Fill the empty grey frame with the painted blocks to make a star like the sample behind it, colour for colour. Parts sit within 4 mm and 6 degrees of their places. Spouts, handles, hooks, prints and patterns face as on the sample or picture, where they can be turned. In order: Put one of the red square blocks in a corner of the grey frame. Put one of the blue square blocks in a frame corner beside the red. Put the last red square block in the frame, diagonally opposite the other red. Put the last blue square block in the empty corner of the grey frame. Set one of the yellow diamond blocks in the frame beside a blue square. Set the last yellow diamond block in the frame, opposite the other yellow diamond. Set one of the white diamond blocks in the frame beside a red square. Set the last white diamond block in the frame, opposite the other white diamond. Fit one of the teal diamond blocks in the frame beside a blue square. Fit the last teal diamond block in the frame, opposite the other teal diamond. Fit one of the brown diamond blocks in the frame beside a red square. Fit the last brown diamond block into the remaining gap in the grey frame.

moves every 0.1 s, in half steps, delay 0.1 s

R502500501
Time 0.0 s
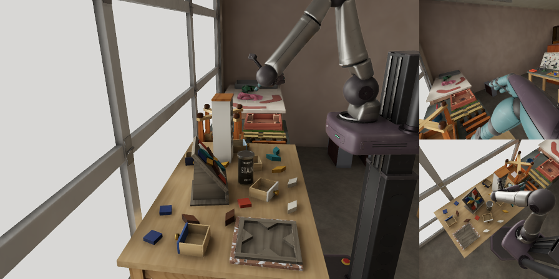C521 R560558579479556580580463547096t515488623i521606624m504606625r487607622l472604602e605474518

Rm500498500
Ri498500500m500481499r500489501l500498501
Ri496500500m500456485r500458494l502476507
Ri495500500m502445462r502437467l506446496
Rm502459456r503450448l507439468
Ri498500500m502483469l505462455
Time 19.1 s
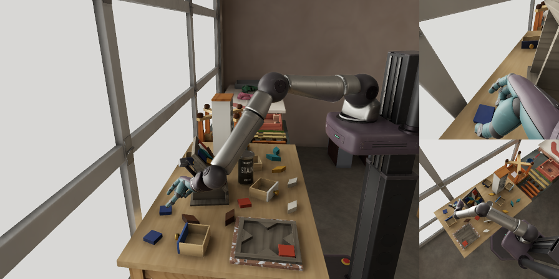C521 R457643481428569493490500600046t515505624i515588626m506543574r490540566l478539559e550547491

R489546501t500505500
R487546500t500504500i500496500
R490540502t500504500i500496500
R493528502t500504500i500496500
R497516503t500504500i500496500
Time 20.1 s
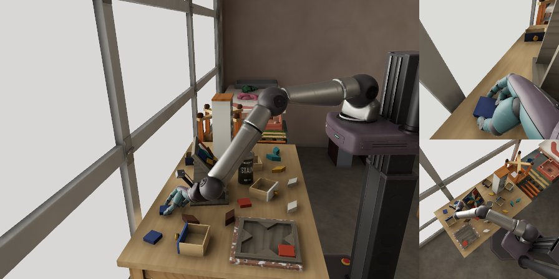C521 R454653481428569493490500600027t515517624i515574626m506543574r490540566l478539559e550558490

R502494501t500504500i500495499
R503488500t501509499i501492498m500500498r500501498l501500498
R504476498t501513498i501489497m500500497r500500497
R508460497499502502500m500500497r500500497l501501497
R522450487500506503500t501513498i501488498m500500497r500500497
R543446471500512506500m500500497r500500497l500500498
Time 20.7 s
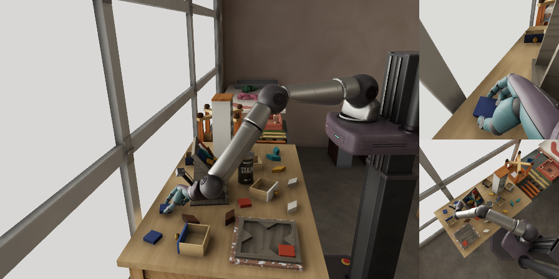C521 R454650481428569493490500600025t515518624i515573625m506543571r490540563l479540557e550556490

R571452453502518507500m500500497r500500497l500500498
R599462443502520507500
R617470442502518507500t500512498m500500497r500500497l500501498
R629472447503514505500e529448448
R635474452503510505500m500500497r500501498l500501498
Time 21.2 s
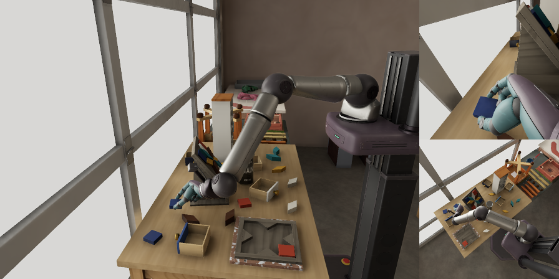C521 R468642472425566501501499600025t515518624i515573625m506543567r490540559l479541554e553546484

R637476459503508503500
R639480463
R640486465503504500500t501512498m500501499r499501499l500500499
R640492465503504500500
R640496465503504500500
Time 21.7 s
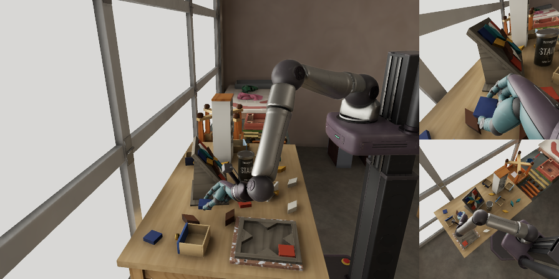C521 R494637464424565506505497600025t515518624i515573625m506544564r490541557l478542552e559535475

R640504462503506500500m500501499r500502499
R640508462503506500500
R639514461503508500500
R639516461503508500500
R637516459503508500500
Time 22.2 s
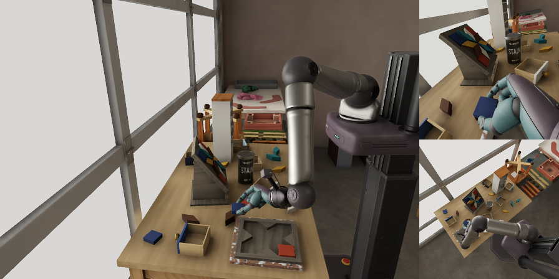C521 R522638456424565510509495599026t515518624i515573625m506545563r490543556l478541551e565533466

R637514459503508500500
R629512463503508500500
R614512468502508501500
R588518477502508501500
R557522486502506501500
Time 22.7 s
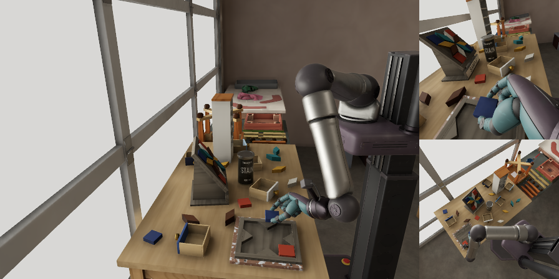C521 R548641448425565515514493599026t515518624i515573625m506545562r490543556l478541551e572537456

R532522493
hold
hold
hold
hold
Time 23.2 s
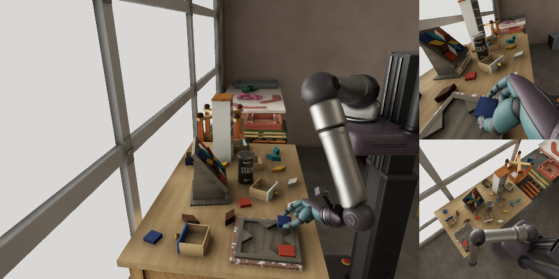C521 R555645446425564518517493598026t515518624i515573625m506545562r490543556l478541551e574542452

R500512500
R498524499500502500500
R500526500
R501518498499502502500
R503510503494500498500
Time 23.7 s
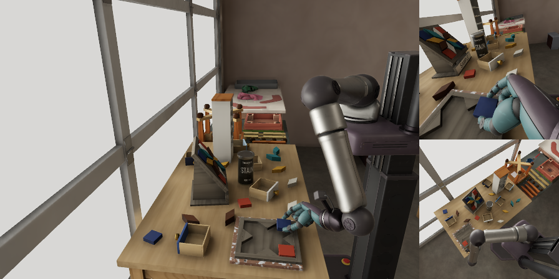C521 R555648446425564518518492598026t515518624i515573625m506545562r490543556l478541551e574545451

R505506504490500494500
R505504507490500494500
R505502507
hold
hold
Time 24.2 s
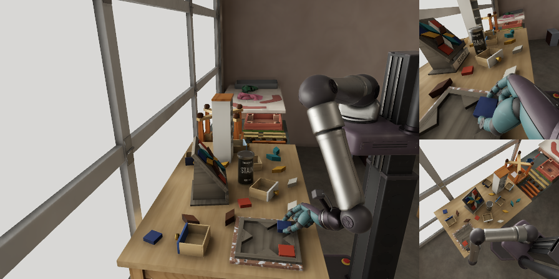C521 R556650447427567515518497598026t515518624i515573625m506545562r490543556l478541551e573544453

hold
R502500504498500499500t501506499i501494499
Rt500501500i500499500
Rt500498500i500502500
Rt500496500i500505500
R502500501t500491500i499512500m500499503r500499502l500499501
R502498501t500487500i499518500m500499506r500497503l500499504
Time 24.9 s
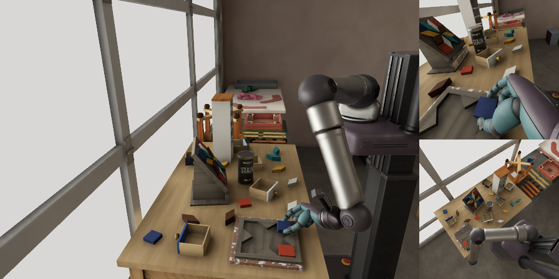C521 R556650447428567515518497598029t515515624i516574625m506545562r490543556l478541551e573544453

R502488501t500491500i499518499r500499505l500499503
R502478504t500496500i500511499m500500506r500499503l501499505
R497464510498496499500i500499500m500500506r500500502l501499504
R491458523497492495500i500495501r500500502l501499504
R476460550496484489500r500500502
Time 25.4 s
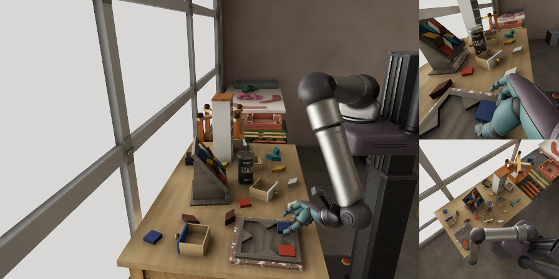C521 R556647447428568514517497598049t515505624i515593625m506544571r490541561l478539557e572541454

R461466577496478483500i500498500m500500501r500500502
R444472605497472476500r500500502l500500501
R434476620498470469500r500500502
R431482627498470462500r500500502
R432488626499474457500
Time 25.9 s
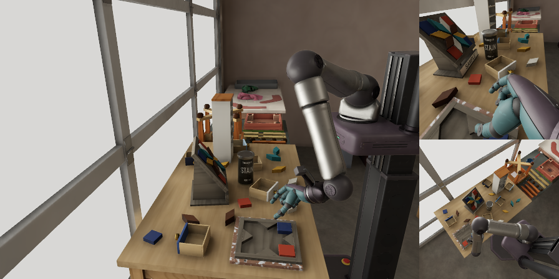C521 R547641461435576502502499600047t515505625i515589625m506544574r490541564l479539559e566527468

R436494619502478454500
R441496610503482453500
R449498591504486459500
R457500571504490464500
R470504548502492473500
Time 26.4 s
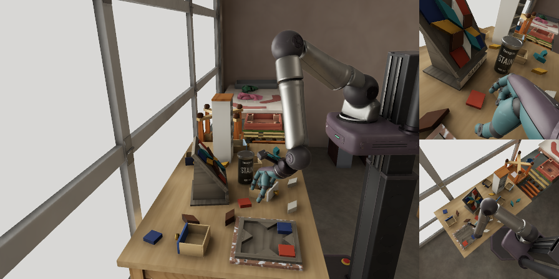C521 R535641483461592495487500599047t515505625i515589625m506544574r490541565l478539560e560514494

R478510529503494481500
R488508514502496488500
R496506507
hold
hold
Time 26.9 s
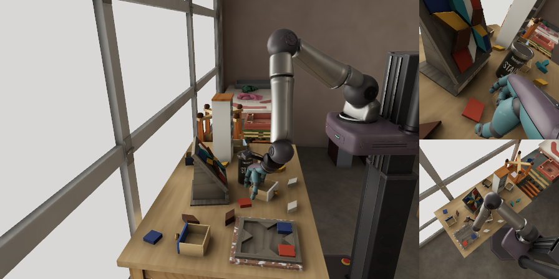C521 R531642490474597496483500598047t515505625i515589625m506544574r490541565l478539560e559514501

hold
R494516500t500504500i500495500
R486534498
R480548499t500504500i500495500
R480548499t500504500i500495500
R483540499i500495500
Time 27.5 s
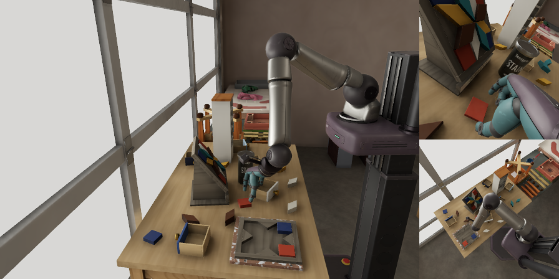C521 R529647489475597496483500598041t515508625i515584625m506544574r490541565l478539560e557518500

R488528498t500503500i500495500
R494516500t500503500i500495500
Rt500503500i500495500
Rt500504500i500495500
Rt500504500i500495500
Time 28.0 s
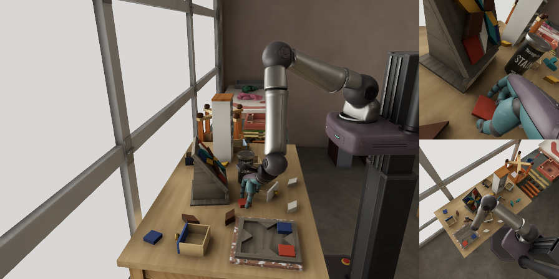C521 R527652489475597496483500598032t515513625i515576625m506544574r490541565l478539560e555523499

R502500501t500504500i500495500
Rt500505500i500495500
Rt500503499i500497499
Rt501507499i501493498m500500498r500500499l500500498
R502496501t501511498i501489497m500500497r500500497l501500497
R502488501i501489498m500500497
R503478500499498502500t501512498i501489498m500500497r500500497l501501497
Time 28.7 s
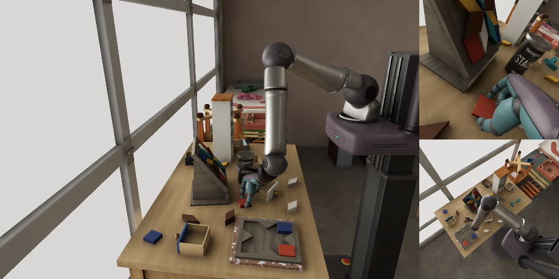C521 R526653489475597496483500598026t515516624i515571625m506544572r490541564l479539558e555524499

R504468498500492503500m500500497r500500497
R504462493499482504500m500500497l500500498
R503460487499474507500m500500497r500500497l500500498
R504462480498466512500
R504466474498460514500m500500497r500501497l500501498
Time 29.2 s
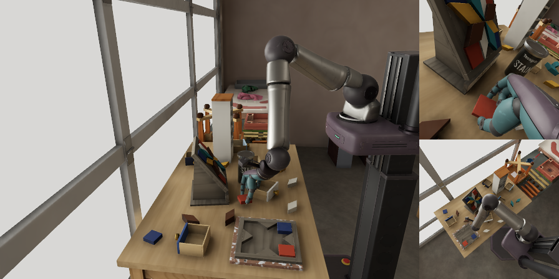C521 R527647488473596493475500597026t515517624i515572625m506544567r490541560l479540554e557518499

R504470464497456516500
R505474457497454513500t500511499m500500497l500501498
R505478451497452513500m500501498r499501499
R506484447497450510500
R505488441497450510500
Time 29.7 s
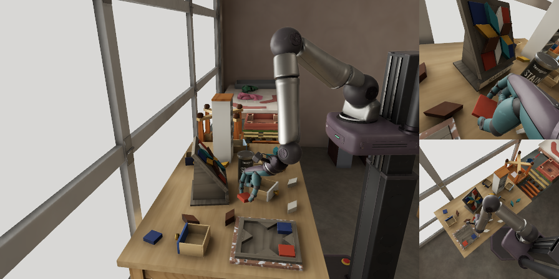C521 R527641480468593483449498586026t515517624i515571625m506544563r490542557l478541551e561513496

R504492437496450507500r500501499l500501500
R503496434499450504500
R503498434500450503500
R503502434503450503500
R502504436504450501500
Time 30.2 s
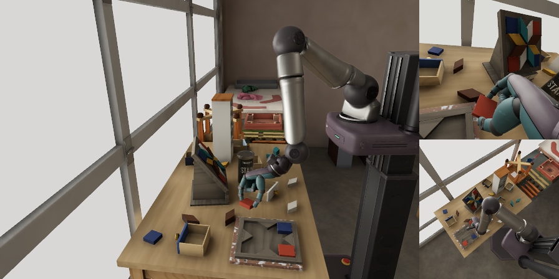C521 R527640467472592471423496563026t514517624i515571625m506545563r490543556l478542551e562512493

R502506439507450501500
R501508443508452499500
R501512453510456498500
R500514463508460499500
R502516476508468499500
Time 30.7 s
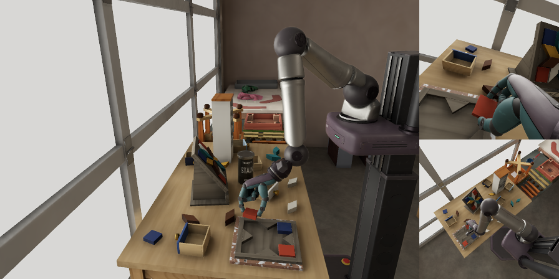C521 R528642455482593468406493534026t514517624i515571625m506545563r490543556l478542551e562513491

R502514486504476501500
R502510494502484501500
R501506498500492500500
hold
hold
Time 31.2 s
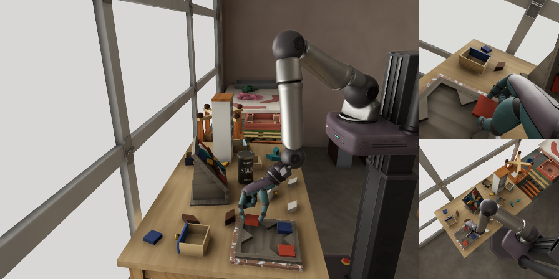C521 R528644451487594469402493518026t514517624i515571625m506545563r490543556l478542551e561515491

hold
R502510501499500502500
R502518504500498503500
R502520504
R502516507
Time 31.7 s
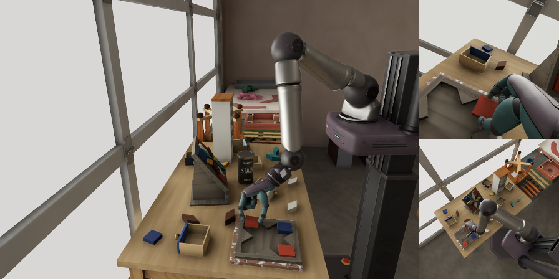C521 R528647451487594469402492517026t514517624i515571625m506545563r490543556l478542551e560517491

R499510504504500495500
R499508504508500491500
R496504502
R497502503
hold
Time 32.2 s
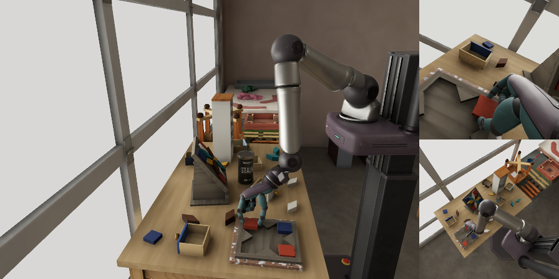C521 R527649452490596472401495516026t514517624i515571625m506545563r490543556l478542551e560518489

hold
hold
hold
R502500501501500498500t500506499i501494499
Rt499500500i500499500
Rt500498500i500502500
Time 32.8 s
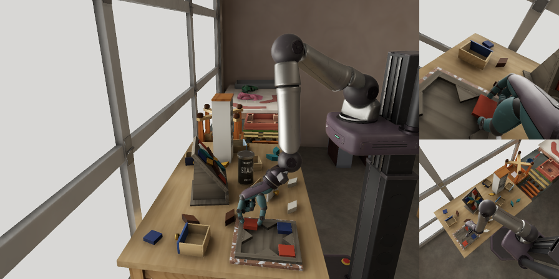C521 R527649452491596472401495516026t515517624i515572625m506545563r490543556l478542551e560518489

Rt500496500i500504500
Rt500490500i500512500m500499503r500499502l500499501
R502496501t500488500i500515500m500499507r500498504l501498505
R502488501t500493500m500498507r500499503l500499503
R502478501498500499500t500496500m500500506r500499506l501499505
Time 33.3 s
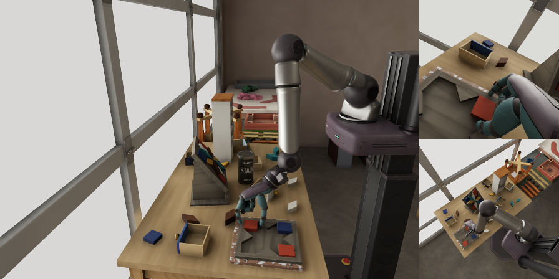C521 R527649452492596473401496516041t515508625i515583625m506544566r490542558l478541553e560517489

R495466503494502500500m500500505l501499504
R480456504489504501500r500499505
R455454506482506503500t500501500r500500502l500500502
R428454507473508504500t500501500r500500502l500500501
R401462508464510506500l500500501
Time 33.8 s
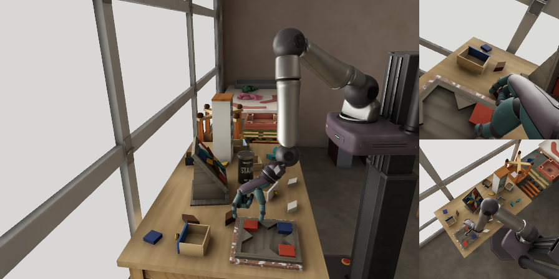C521 R524643452491594469402496518047t515504625i515589625m506543574r490540565l479539559e562513493

R380466508458510509500
R369474509457510511500
R362478508458512509500
R360486507461512509500
R360494504467514508500
